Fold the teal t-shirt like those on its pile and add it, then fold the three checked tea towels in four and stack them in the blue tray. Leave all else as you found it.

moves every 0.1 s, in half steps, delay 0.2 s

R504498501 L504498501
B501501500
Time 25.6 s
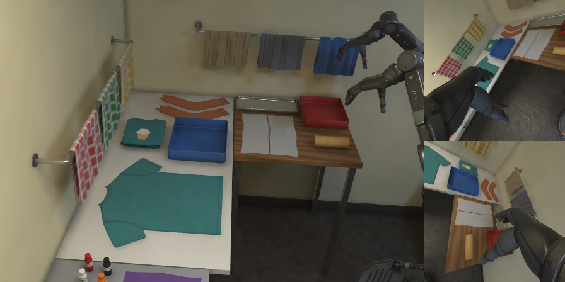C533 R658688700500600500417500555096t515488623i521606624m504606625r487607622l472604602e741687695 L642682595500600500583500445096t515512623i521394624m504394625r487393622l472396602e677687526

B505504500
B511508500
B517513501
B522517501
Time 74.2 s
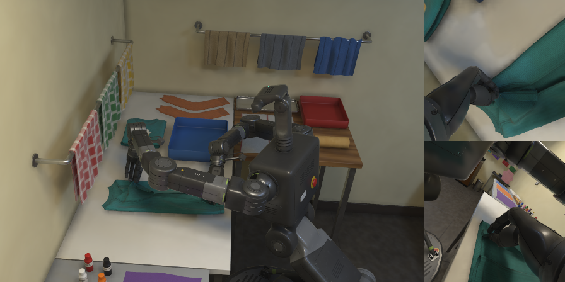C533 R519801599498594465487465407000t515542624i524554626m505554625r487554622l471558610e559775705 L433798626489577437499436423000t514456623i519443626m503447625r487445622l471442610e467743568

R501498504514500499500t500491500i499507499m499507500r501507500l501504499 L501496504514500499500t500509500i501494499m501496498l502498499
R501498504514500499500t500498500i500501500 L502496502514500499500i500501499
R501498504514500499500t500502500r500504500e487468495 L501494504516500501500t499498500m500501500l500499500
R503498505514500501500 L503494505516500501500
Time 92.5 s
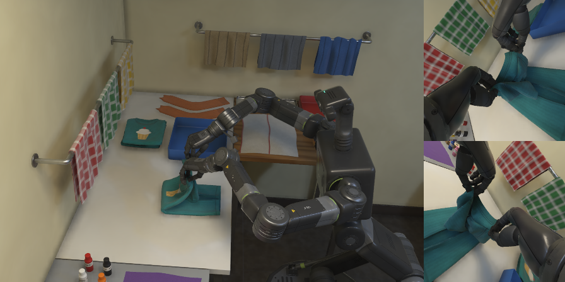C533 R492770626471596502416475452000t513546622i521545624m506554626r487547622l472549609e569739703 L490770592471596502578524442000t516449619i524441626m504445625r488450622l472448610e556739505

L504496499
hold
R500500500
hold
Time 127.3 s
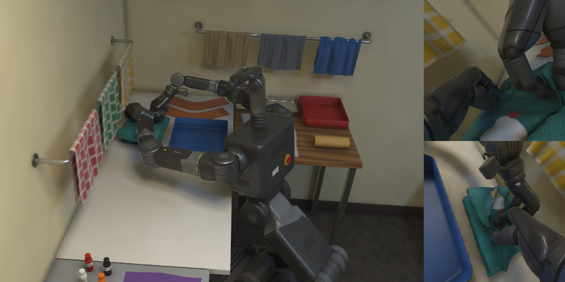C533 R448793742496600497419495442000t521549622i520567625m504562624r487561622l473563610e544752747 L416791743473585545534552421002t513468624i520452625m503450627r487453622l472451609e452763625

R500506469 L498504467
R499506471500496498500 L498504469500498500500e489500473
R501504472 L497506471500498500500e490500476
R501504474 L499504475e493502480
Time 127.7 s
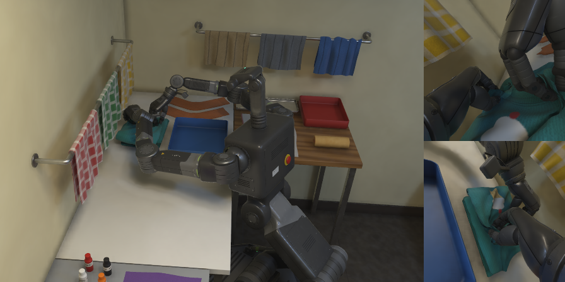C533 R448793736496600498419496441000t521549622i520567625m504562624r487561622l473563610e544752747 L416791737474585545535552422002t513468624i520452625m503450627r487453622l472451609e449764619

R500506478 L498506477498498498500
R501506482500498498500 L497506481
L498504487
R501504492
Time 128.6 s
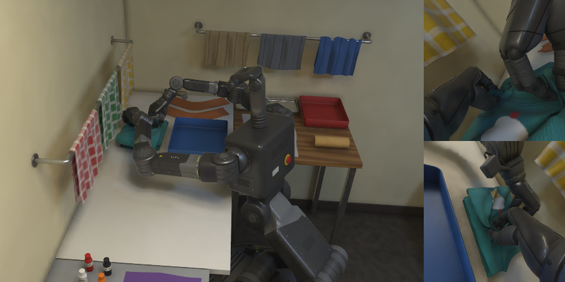C533 R447793732497600498420496440000t521549622i520567625m504562624r487561622l473563610e543752746 L415791732474586545537552423002t513468624i520452625m503450627r487453622l472451609e447764613

R520454502497502504500 L521462506498498522500
R522446504497502506500e522476512 L524452513499498526500
R522444510495504505500 L523450517499498526500
R517446519 L518450524498496522500
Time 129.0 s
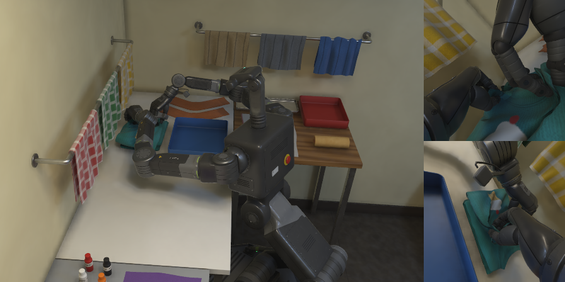C533 R450788731495600496420494441000t521549622i520567626m504562624r487561622l473563610e547750749 L418787732464583543533554423002t513468624i520452625m503450627r487453622l472451609e447765613

R513456529498500502500 L513458531499496516500
R504482533 L502482535501500504500
R498508534500500498500 L494508533504504491500
R489532528503500496500 L485530528505506483500
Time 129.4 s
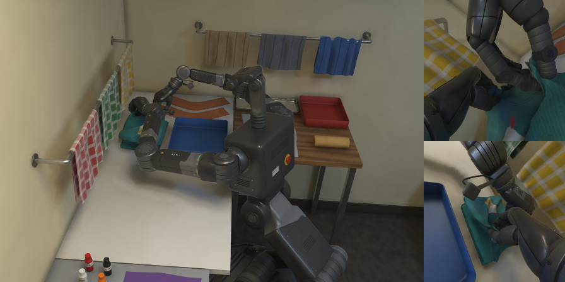C533 R453779734492600494419491443000t521550622i520567626m504562624r487561622l473563610e550746750 L421779736452577542526558423002t513468624i520452625m503450627r487453622l472451609e449762619

R486540522505500497500 L482542521504506478500
R489544516505500495500 L483544517502506480500
R491538515505500495500 L489536516501506482500e510494522
R496534511 L494530511501504484500
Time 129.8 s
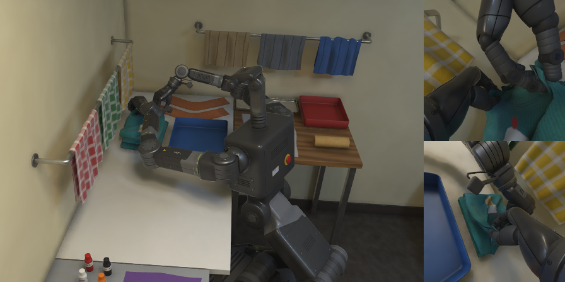C533 R451782742494600495419492442000t521550622i520567626m504562624r487561622l473563610e548748749 L419783744460580545529557423002t513468624i520452625m503450627r487453622l472451609e452763624

R499528508503500496500 L495524507499502486500
R500514502 L497514504500502492500
hold
hold
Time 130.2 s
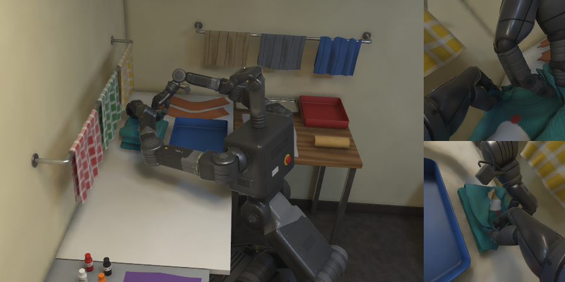C533 R450789745496600497418495442000t521549622i520567626m504562624r487561622l473563610e545751748 L418789746471584546533554422002t513468624i520452625m503450627r487453622l472451609e453762628

hold
hold
R500500498
R501500496
hold
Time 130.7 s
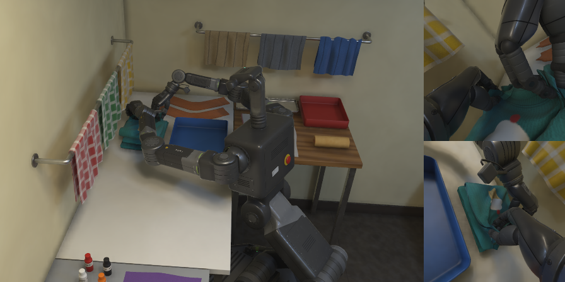C533 R450790745497600498418496442000t521549622i520567626m504562624r487561622l473563610e544751747 L417790747473585546534553422002t513468624i520452625m503450627r487453622l472451609e454762628

R501498496
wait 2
R504498499t497513493i501487496m500498499r500501500l499501500 L500498500498500500500t505476491i499512495m501508495r500498500l500498500
R506496501t496496499i501496498m500505500r500507500l499507500 L500496502t503490496i501497499m500495498r499488501l498490501
R507496503502500498500t495475503i501506500m500512501r500513500l500513500 L499494504t503506500i501481501m501485500r499478501l499479501
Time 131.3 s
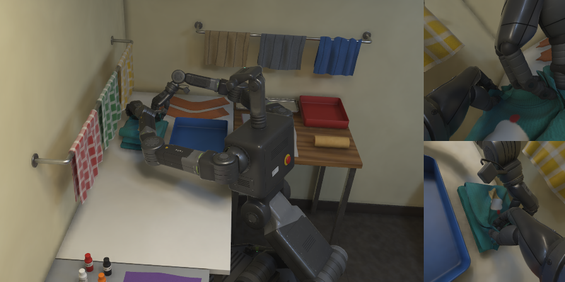C533 R450790745497600498418496442000t521549622i520567626m504562624r487561622l473563610e544751747 L417790747473585546534553422002t513468624i520452625m503450627r487453622l472451609e454762628

R506498503t495469502i500509500m500513501r501514500l500514500 L499492504500500500500t502512500i502477500m501475501r499474501l500477500
R506498503t496470501i500510500m500511501 L499492504t501515501i501478499m501481499r501484499l502484499
R506498503500500498500t498485500i500506500m500505500 L499492504498500500500i500489499m500490498
R506496501t499495500i500502500 L499494504t500505500i500497500r501499499l501497499
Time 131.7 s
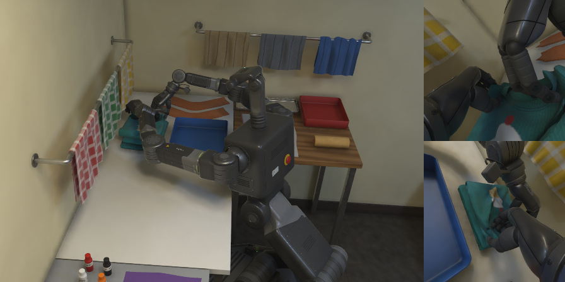C533 R450790746498600499418497442032t516526624i521573625m504574625r487574622l472576610e545751748 L417790748473585545534552421027t515474624i521433626m504431627r486430623l471429610e454761630

R506496501502500498500 L499494504
R506496501t500501500i500499500 L500496502500500498500
R506496503502500498500 L500494502
R506496501 L500492502498500500500
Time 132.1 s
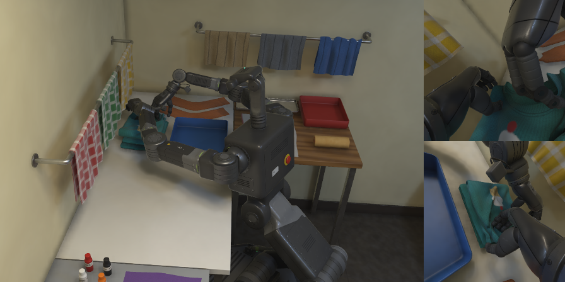C533 R451790747499600499418498442045t515516624i521577625m504577625r488577622l472578610e545751748 L416789749474586544534551421039t515481624i521426625m504426625r487427622l472425609e456759632

R506498503500500498500 L499492504498500500500t500499500r500501500l500501500
R504498511501500496500e491490492 L499494508t500493500i500503500m500501500r500505500l500505500
R504498521503500494500 L497496514t501488499i500506499m500502500
R506494532505498493500 L496496520502500500500t500500501i500499500m500500501r500498500l500498500
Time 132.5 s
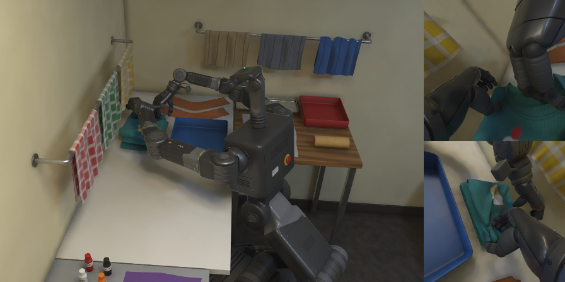C533 R453790748500600500418500442045t515517624i521576625m504577625r488577622l472578610e546750748 L416788751474587543535550420039t515481624i521427625m504426625r487427622l472425609e457758634

R512492535507500493500 L500492520504500503500i500498500
R518476526502504498500 L510480512503498507500m500499500
R524460513497508504500 L521466498502498511500t500503500i500499500
R528448501495508507500 L527460489500498510500
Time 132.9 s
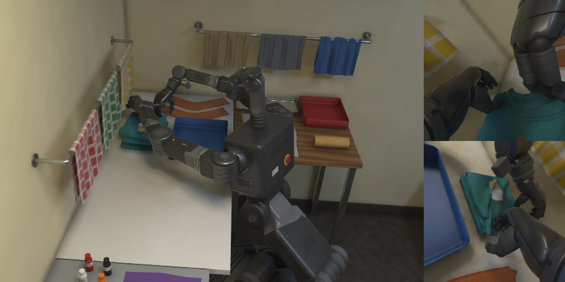C533 R454790755504600503418505442045t515517624i521576625m504577625r488577622l472578610e543748746 L415787755474586544534551421036t515478625i521428625m504427626r487427622l472425609e461757640

R531448496494508509500 L530462483499498508500
R533454488497508507500 L529470477
R536460482497508506500 L528478469498500500500e476488467
R537464474495506503500 L528484460496500497500
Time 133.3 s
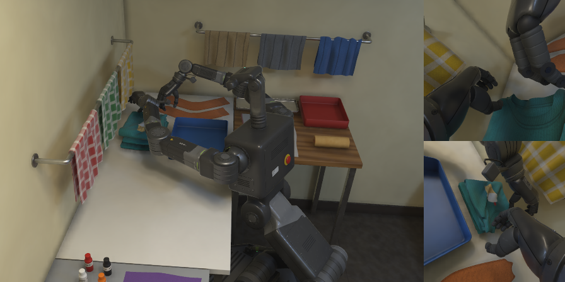C533 R459781756500600500416500446045t515517624i521576625m504577625r488577622l472578610e551746751 L419781754468584543532553421038t515480625i521427625m504427625r487426622l472424609e458755636

R538466471495506503500e550488517 L527484454
R537468468495506505500 L526484450498500498500
R532470469497508506500 L524484448496500497500
R527474475497508504500 L524484448496500497500
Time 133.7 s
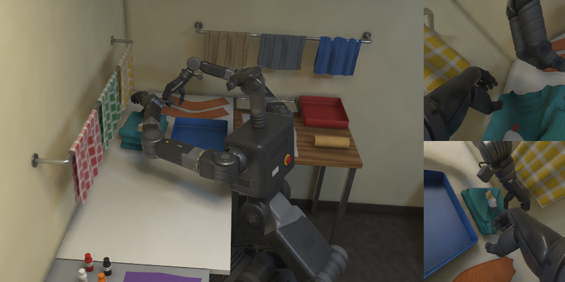C533 R467774751496600497413495451045t515517624i521576625m504577625r488577622l472578610e561744755 L425777746468585542533551421038t515480625i521427625m504427625r487426622l472424609e453753628

R521478477497506504500 L524486450495500495500
R512482482498504502500 L522486449493502495500
R507484485498504502500 L520484449493502495500e485478463
R505484487498504500500 L520482449491500494500
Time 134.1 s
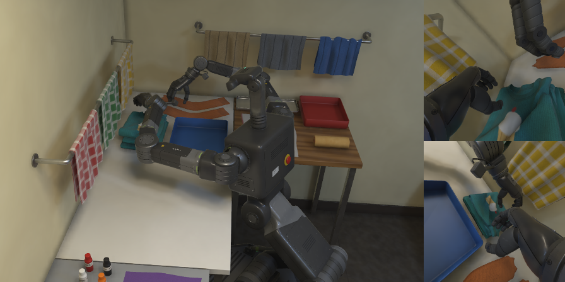C533 R471769746493600495411491456045t515517624i521576625m504577625r488577622l472578610e569742757 L430775736470587540534548419038t515480625i521427625m504427625r487426622l472424609e448753619

R507484487 L520482447491500492500
R507486487500502500500 L520484449491500492500
R506488489500504500500 L516484446491500492500
R504486491 L516482446491500494500
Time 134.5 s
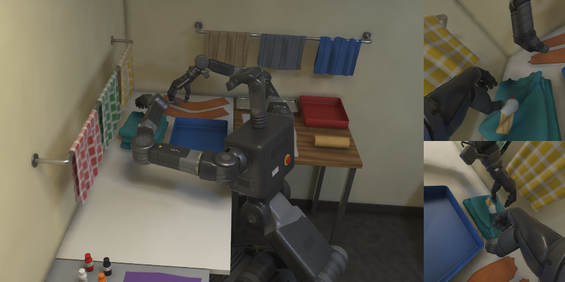C533 R472766744493600495410491458045t515517624i521576625m504577625r488577622l472578610e571741758 L434772726474590535535543417038t515480625i521427625m504427625r487426622l472424609e445749611

R504488491500504498500 L516484446491500494500
R502490488 L516484448491500494500
R502492490500504500500 L514484446491500492500
R501490492 L512486447491500492500
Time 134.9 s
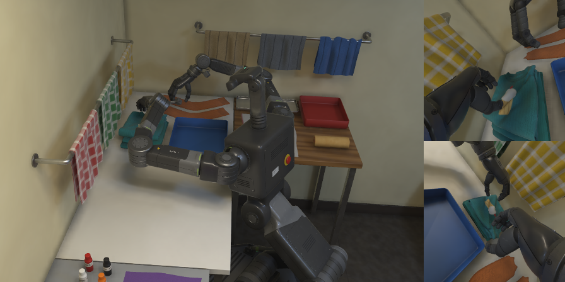C533 R473764743493600495409492460045t515517624i521576625m504577625r488577622l472578610e572740758 L437769715478593529537536415038t515480625i521427625m504427625r487426622l472424609e443746604

R503492494500504500500 L512486447491500494500e497482463
R503494494 L509486453493500495500
R503496496500502500500 L508488459495500495500
R501496496500502500500 L507492465495500495500
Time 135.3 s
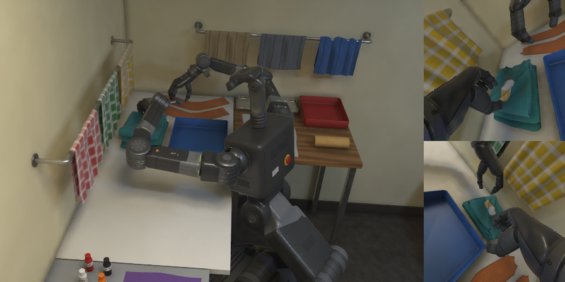C533 R473763742493600495408491462045t515517624i521576625m504577625r488577622l472578610e572740758 L439767706482595525539530413038t515480625i521427625m504427625r487426622l472424609e442743596

L505492472494500497500
L503494482
hold
hold
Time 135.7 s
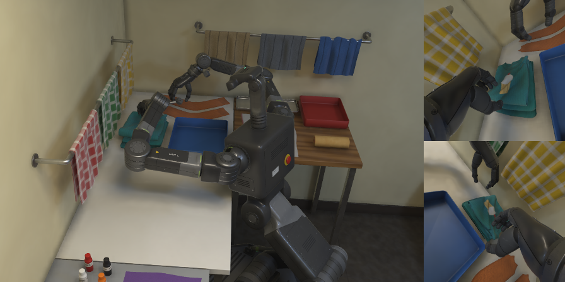C533 R473763741493600495407492463045t515517624i521576625m504577625r488577622l472578610e572739757 L441765699484597521539525412038t515480625i521427625m504427625r487426622l472424609e442741591

hold
B499500503
B494499513
B487499527
B480498541
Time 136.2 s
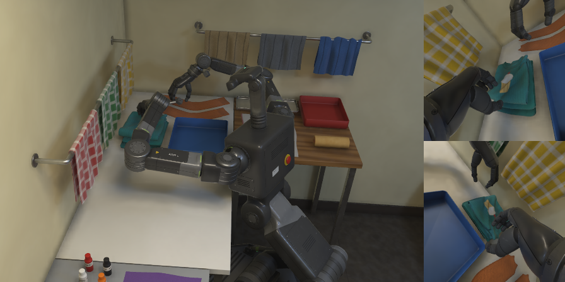C533 R473763741493600495407492463045t515517624i521576625m504577625r488577622l472578610e572739757 L441765698484597521540525412038t515480625i521427625m504427625r487426622l472424609e442741590

B474497554
B469496565
R502498498 B466495571
B464495576
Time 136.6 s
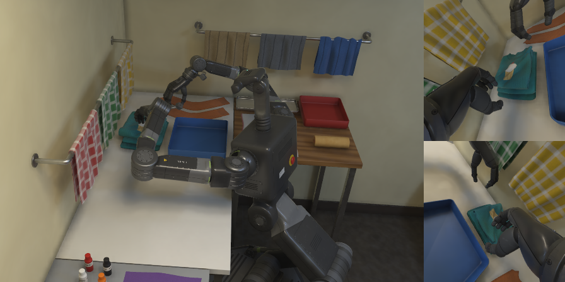C533 R468763727494600494412491453045t515517624i521576625m504577625r488577622l472578610e565739754 L440765681482597519549525417038t515480625i521427625m504427625r487426622l472424609e453741573

B464494578
B464494578
B465495573
B469496566
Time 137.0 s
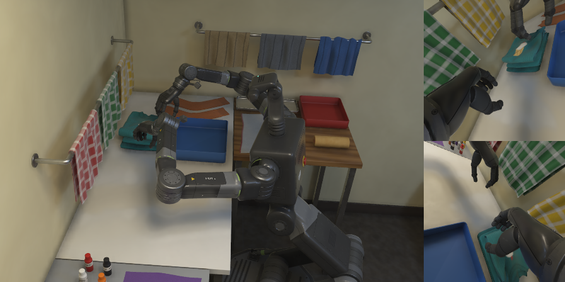C533 R462763701495600493422492438045t515517624i521576625m504577625r488577622l472578610e550739744 L443765651479597515563525427038t515480625i521427625m504427625r487426622l472424609e479741544

B474497555
B479497545
B486499530
B493499515
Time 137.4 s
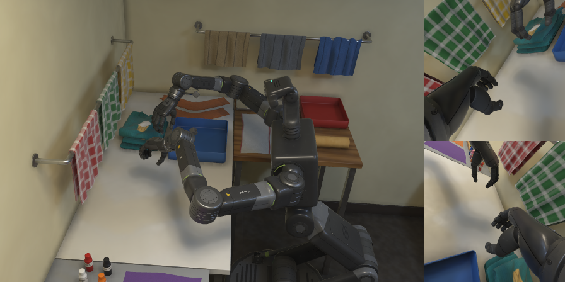C533 R461763670496600492437492423045t515517624i521576625m504577625r488577622l472578610e539739733 L454765617476597511578525443038t515480625i521427625m504427625r487426622l472424609e508741524

hold
hold
hold
hold
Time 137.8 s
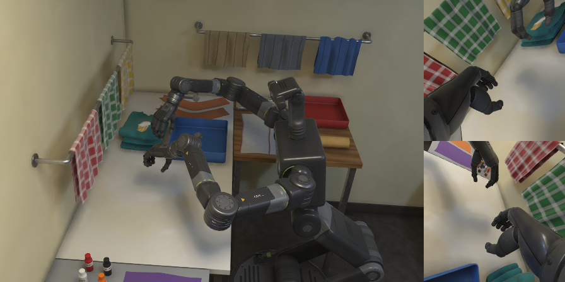C533 R462763662497600492442492419045t515517624i521576625m504577625r488577622l472578610e536739729 L458765609476597509581525447038t515480625i521427625m504427625r487426622l472424609e517741519

hold
hold
hold
R500490502497506504500t500501500i500499500r500499500l500501499 L500490502502498502500t500501500i500499500m500499500r500499500l500499500
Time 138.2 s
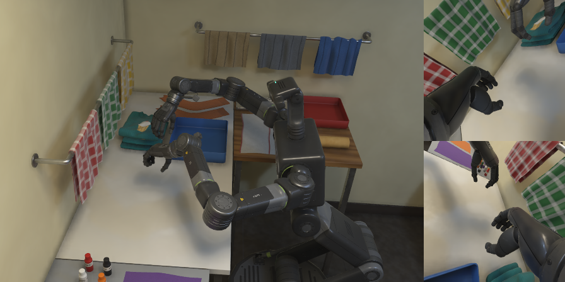C533 R462763663497600492442492419045t515517624i521576625m504577625r488577622l472578610e537739730 L458765609476597509581525447038t515480625i521427625m504427625r487426622l472424609e517741519

R499482506497514507500t500503500r500498500l500499499 L501480506503496505500
R498470510494520511500t501511499i500495500m500498500 L500468510505494507500
R496466511493524513500t500501500i500499500m500500501 L496462511505492507500
R492458513491528515500t501510499i500494499m500497500 L492454511507490507500
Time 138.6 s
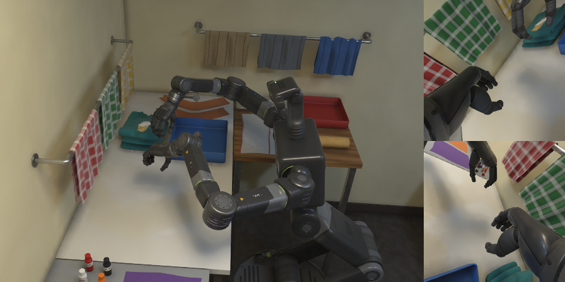C533 R461761663494599491438489422044t515517624i521576625m504577625r488576622l472578609e538739731 L457764609474596510581527448039t515480625i521426625m504426625r487425622l472423609e517741519

R487454514491530517500t500496501i500501500m500498500 L488448512506488509500
R483448513491530517500m500498500 L485442514506488509500
R481444513491530517500 L481442513506490509500
R479440512491530517500e508476501 L479438512506490509500e496472522
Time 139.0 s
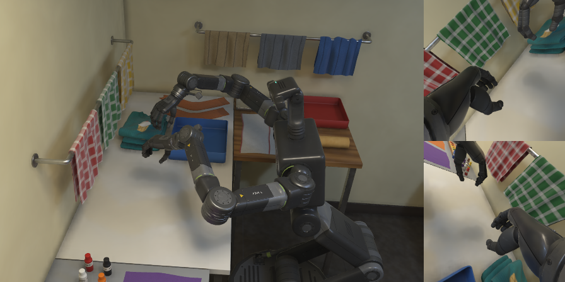C533 R460755665485598488428480433034t515524624i521572625m504575625r488575622l472577609e542737734 L456757612470595511583532454040t515481625i521426625m504426625r487425622l472423609e516738522

R477438512491530517500 L478436510506490509500
R478436510491532515500 L475430512506490509500
R476434510491532515500 L473432511508488510500
R472432509493530517500 L473428511508488512500
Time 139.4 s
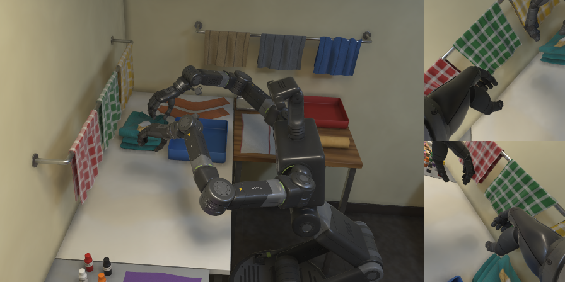C533 R454742669469594486418466453039t515520625i521574625m504574625r488575622l472577609e544733735 L451743615462592513584540462040t515481625i521426625m504426625r487425622l472423609e514732527

R470428509492530519500 L472428509506490511500
R470426509492528519500 L472422509508490514500e500466531
R468420510492524521500 L468418510509490518500
R462416509493518525500e486474477 L464412509508490524500
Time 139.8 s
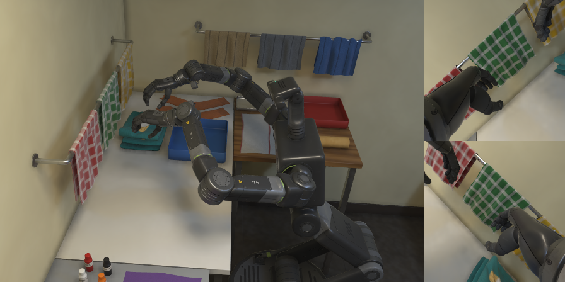C533 R449731671458590488415456471039t515520625i521574625m504574625r488575622l472577609e543729732 L446731617456589514584546470040t515481625i521426625m504426625r487425622l472423609e513727534

R458412508496512530500e486476477 L460412509507490528500
R456410508496510530500e484478475 L456410508507492528500
R456412508497508528500 L456410508507492528500
R460420507498508524500 L460422507506492523500
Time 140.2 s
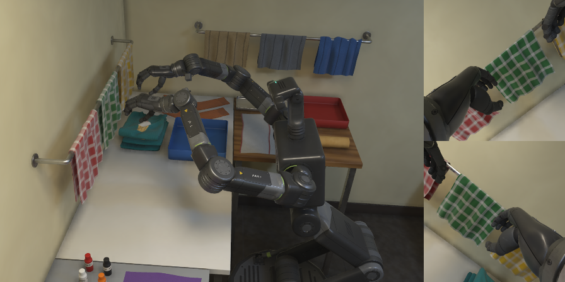C533 R439713673441580491421440487039t515520625i521574625m504574625r488575622l472577609e540724728 L436713620442580515577560479040t515481625i521426625m504426625r487425622l472423609e513721541

R465428504498506522500 L464430506506494522500
R471438503499506518500 L469440502505496517500
R477452502499504514500 L475452501504496513500
R488470500 L488470500502498509500
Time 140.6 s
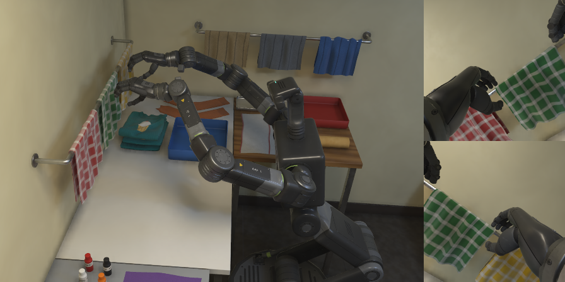C533 R430696675428569493431428493039t515520625i521574625m504574625r488575622l472577609e536720722 L427696622429569515568572485040t515481625i521426625m504426625r487425622l472423609e513717549

hold
hold
R503498496500500502500
hold
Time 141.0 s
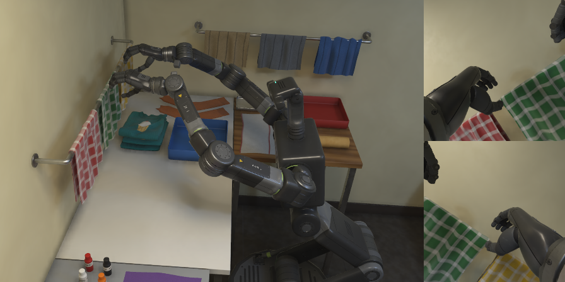C533 R426690676424565494435424494039t515520625i521574625m504574625r488575622l472577609e534718719 L423690622425565515563576487040t515481625i521426625m504426625r487425622l472423609e514715553

hold
R502498498 L502498498
hold
R494500499500500498500 L496498499500500498500
R486500499501500494500 L486500499499500496500
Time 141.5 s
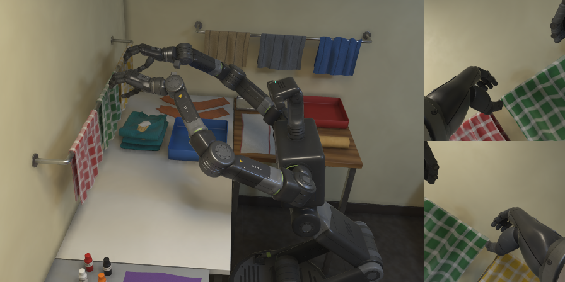C533 R426690676424564493436423494039t515520625i521574625m504574625r488575622l472577609e534719719 L423690622425564515563576488040t515481625i521426625m504426625r487425622l472423609e514715553

R476502498500500492500 L478504500498500491500
R472504497500500490500 L471506501498500491500
R468510498502500488500 L469508500498500489500
R468512498502500488500 L467510500498500487500
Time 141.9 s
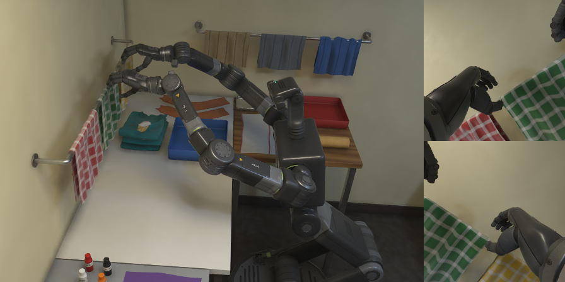C533 R423691676426567493434426494039t515520625i521574625m504574625r488575622l472577609e533718716 L421691623427567514566574487040t515481625i521426625m504426625r487425622l472423609e514715556

R467514500502500488500 L467514500498500487500
R469514500500502488500 L467518500498498487500e514488566
R472516499501502492500 L472520499e513492551
R476520498 L478518498
